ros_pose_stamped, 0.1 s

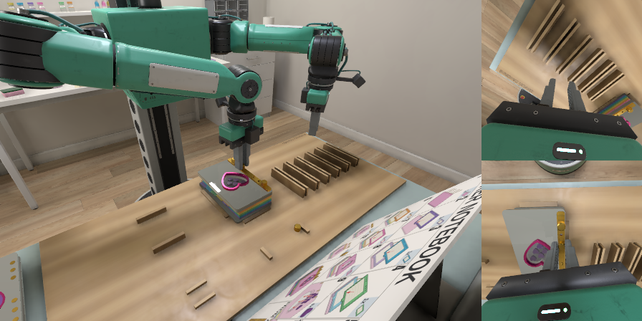R 551 -8 75, 0 0 -100, -15 99 0, 13. L 592 221 121, 1 0 -100, 51 -86 1, 24. Base. Camera 996 -348 449, -67 50 -55, 60 80 0
right_pose: {position: {x: 0.5512, y: -0.0080, z: 0.0747}, orientation: {x: -0.075, y: 0.997, z: 0.002, w: 0.000}}
right_gripper: {position: 0.0134}
left_pose: {position: {x: 0.5919, y: 0.2206, z: 0.1208}, orientation: {x: 0.964, y: 0.265, z: 0.003, w: 0.002}}
left_gripper: {position: 0.0245}
base: {forward: 0.0000, left: 0.0000, turn_left: 0.000}

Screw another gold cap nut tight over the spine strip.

right_pose: {position: {x: 0.5519, y: -0.0087, z: 0.0749}, orientation: {x: 0.160, y: 0.987, z: 0.001, w: 0.000}}
right_gripper: {position: 0.0005}
left_pose: {position: {x: 0.5921, y: 0.2206, z: 0.1208}, orientation: {x: 0.964, y: 0.265, z: 0.003, w: 0.002}}
base: {forward: 0.0000, left: -0.0001, turn_left: 0.000}
